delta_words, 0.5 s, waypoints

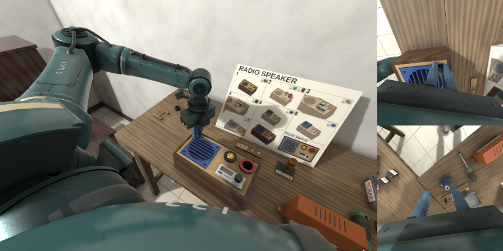R 531 257 -102, 0 100 1, -52 -1 85, 49. L 31 405 362, 0 100 0, 83 0 56, 13. Base. Head 37 45. Camera 1320, 0 71 71, 100 0 0

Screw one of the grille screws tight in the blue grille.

R right 0 L left 2 up 1 near 2 ccw 31 B500500500
